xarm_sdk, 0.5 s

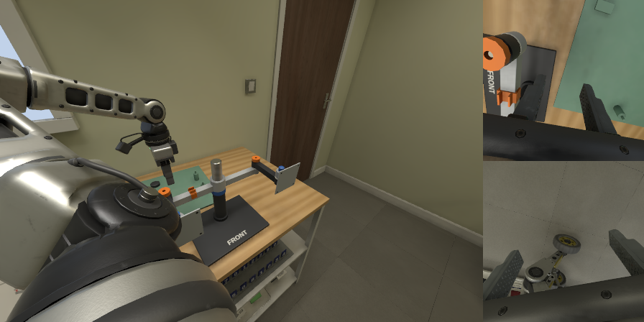R 101 -500 788, 0 0 -100, -87 -50 0, 110. L 142 559 992, 1 -1 -100, 2 100 -1, 45. Base. Head 55 30. Camera 92 74 1296, 50 71 -50, 82 -57 0
right.set_servo_cartesian([100.5, -499.5, 787.6, 179.9, -0.1, -59.9])
right.set_gripper_position(850)
left.set_servo_cartesian([142.4, 559.0, 992.1, -179.6, 0.6, 179.0])
left.set_gripper_position(344)
base.move(0.0, 0.0, 0.0)
head.move(55.0, 29.9)

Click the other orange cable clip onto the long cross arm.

right.set_servo_cartesian([100.5, -499.3, 787.8, 179.9, -0.1, -59.9])
left.set_servo_cartesian([87.3, 648.8, 923.3, -180.0, 0.0, 175.9])
base.move(0.1, 0.0, 0.0)
